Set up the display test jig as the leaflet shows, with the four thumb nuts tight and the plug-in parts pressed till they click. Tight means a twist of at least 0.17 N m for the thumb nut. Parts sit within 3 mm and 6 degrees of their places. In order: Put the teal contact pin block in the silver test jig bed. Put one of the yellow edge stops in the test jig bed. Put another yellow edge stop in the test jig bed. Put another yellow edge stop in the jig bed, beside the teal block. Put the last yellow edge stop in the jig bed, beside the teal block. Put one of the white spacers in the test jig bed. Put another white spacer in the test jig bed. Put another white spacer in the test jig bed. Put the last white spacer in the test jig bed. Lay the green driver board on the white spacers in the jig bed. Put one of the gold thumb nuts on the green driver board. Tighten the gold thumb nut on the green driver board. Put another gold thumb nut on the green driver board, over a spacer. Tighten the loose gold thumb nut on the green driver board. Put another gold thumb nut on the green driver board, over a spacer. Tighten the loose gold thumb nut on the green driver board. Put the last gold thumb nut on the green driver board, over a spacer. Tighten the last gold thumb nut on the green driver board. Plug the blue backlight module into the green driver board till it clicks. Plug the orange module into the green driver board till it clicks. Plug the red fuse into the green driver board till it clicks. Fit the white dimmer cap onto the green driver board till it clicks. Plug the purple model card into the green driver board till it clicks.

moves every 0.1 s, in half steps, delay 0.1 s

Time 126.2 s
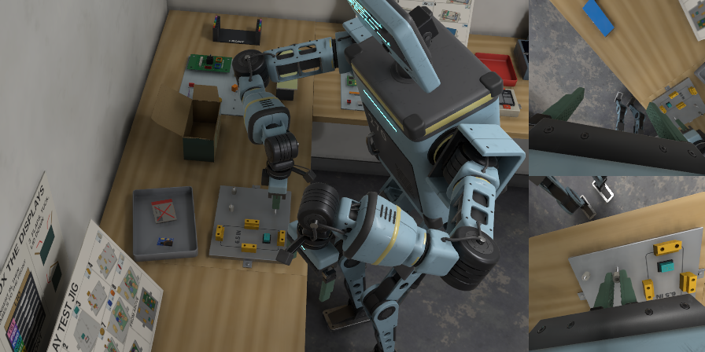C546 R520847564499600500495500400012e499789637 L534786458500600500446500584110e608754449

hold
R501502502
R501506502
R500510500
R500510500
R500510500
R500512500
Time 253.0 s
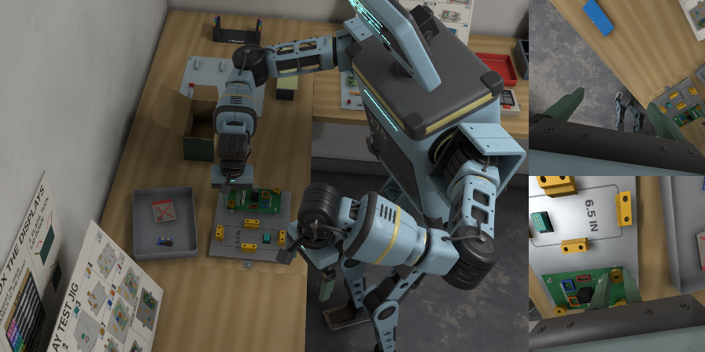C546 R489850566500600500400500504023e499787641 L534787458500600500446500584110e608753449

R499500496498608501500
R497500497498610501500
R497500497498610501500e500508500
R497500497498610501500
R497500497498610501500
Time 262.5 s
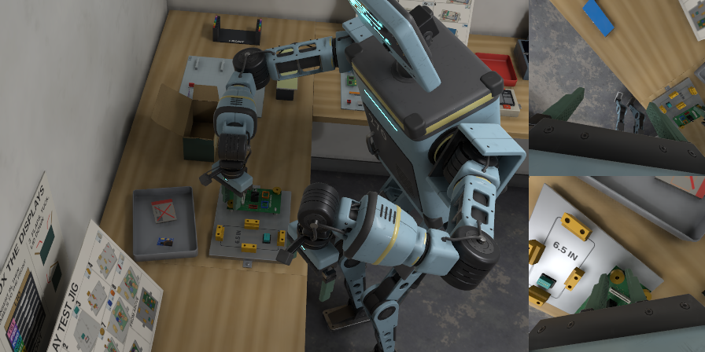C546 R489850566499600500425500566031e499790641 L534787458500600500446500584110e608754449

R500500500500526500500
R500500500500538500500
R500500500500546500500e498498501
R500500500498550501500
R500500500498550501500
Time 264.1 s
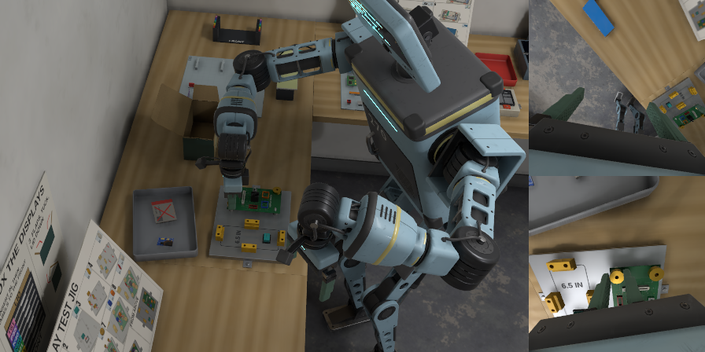C546 R489850566499600500490500599024e500792642 L534787458500600500446500584110e608754449

R500500500500522500500
R500500500500528500500
R500500500500530500500
R500500500500528500500
R500500500500528500500
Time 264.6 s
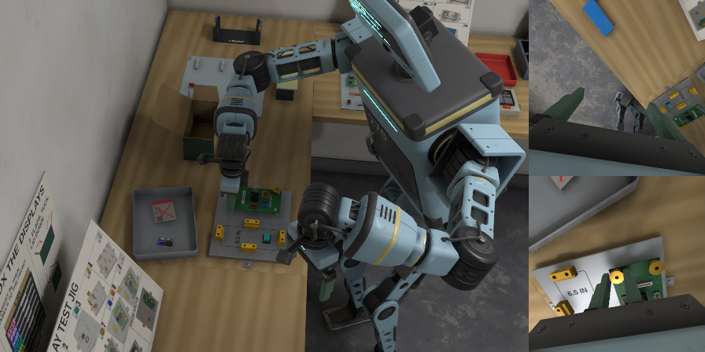C546 R489850566499600500513500599023e500793642 L534787458500600500446500584110e608754449

R500500500500528500500
R500500500500528500500
R500500500500530500500
R500500500500528500500
R500500500500522500500
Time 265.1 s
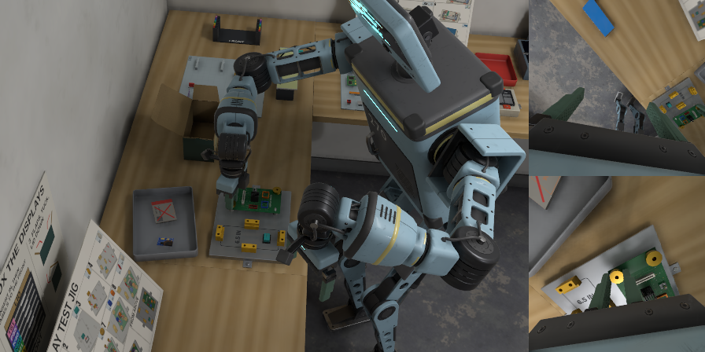C546 R489850566500600500537500593023e500794642 L534787458500600500446500584110e608754449

R500500500500516500500
R500500500500512500500
R500500500500512500500
R500500500500512500500
R500500500500512500500
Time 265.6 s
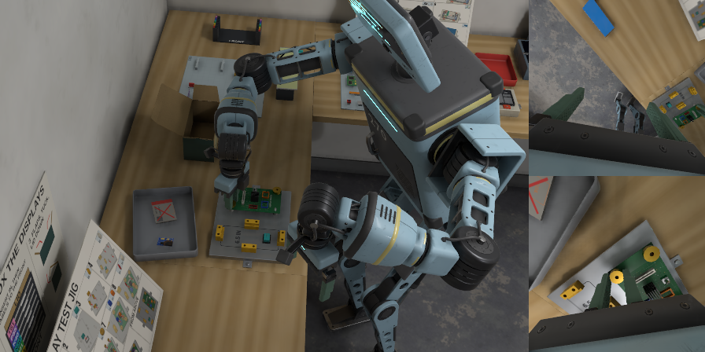C546 R489850566499600500547500588023e501794642 L534787458500600500446500584110e608754449

R500500500500512500500
R500500500500512500500
R500500500500500500500
hold
hold
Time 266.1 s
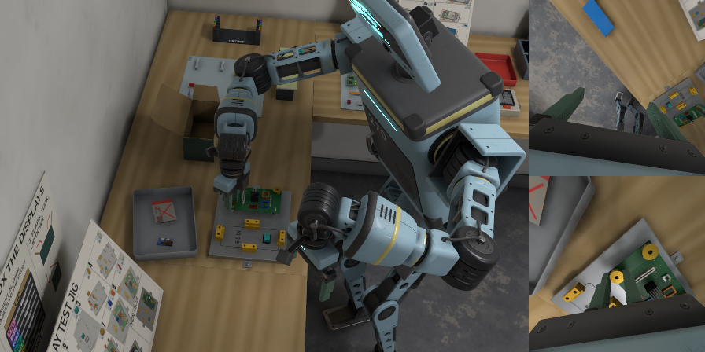C546 R489850566499600500550500587023e501795642 L534787458500600500446500584110e608754449

R500500500500498500500
hold
R500500500500500500510
R500500500500500500509
hold
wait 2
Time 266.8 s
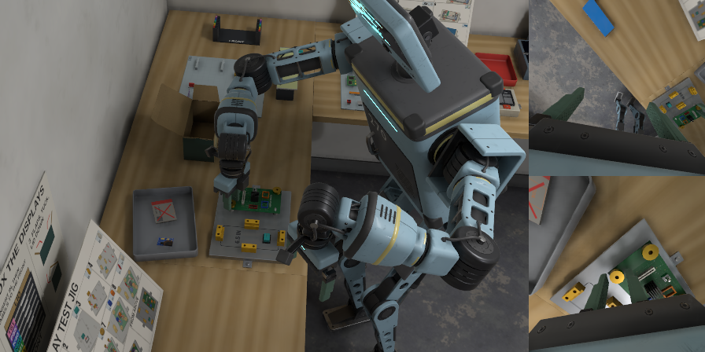C546 R489850566499600500549500587032e501794642 L534787458500600500446500584110e608754449

hold
R500498500
R500480500500498500500
R500456500500496500500
R500430500500488500500
R498410501500476500505
R499402517500470500500
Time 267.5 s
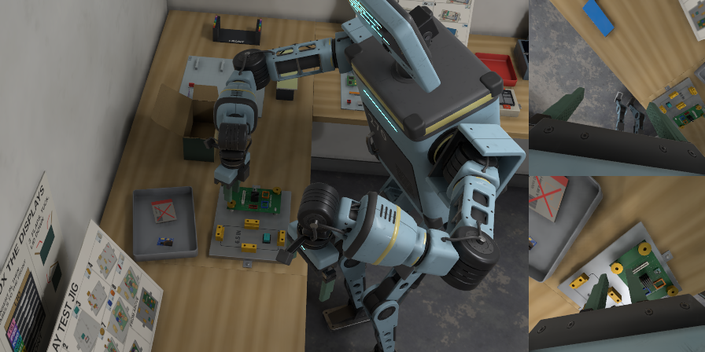C546 R489839566499600500543500590032e500791642 L534787458500600500446500584110e608754449

R498406538500468500500
R499430567500468500500
R498460591500468500500
R497484605502468499500
R498494609502468499500
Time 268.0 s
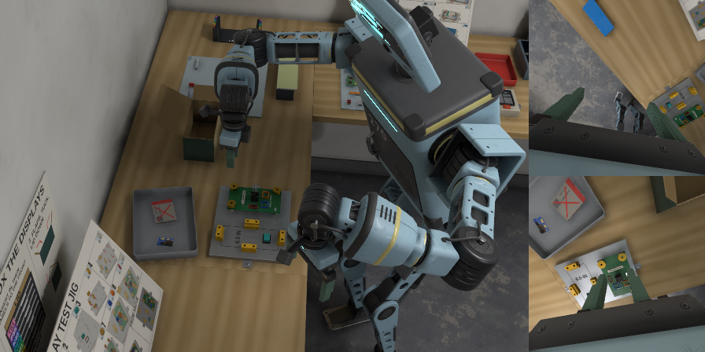C546 R488820585499600499512501599037e499780660 L534787458500600500446500584110e608754449

R498500609502468499500
R499500611500468500500
R499500611500468500500
R499500611502468499500
R498500609502468499500e556480591
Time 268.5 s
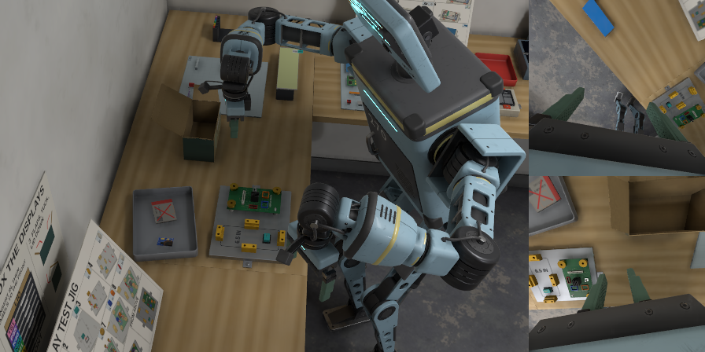C546 R488820615499600499482500598037e510779687 L534787458500600500446500584110e608754449

R498500609500468500500
R498500609500468500500
R498500609500468500500
R499500611502468499500
R498500609502468499500
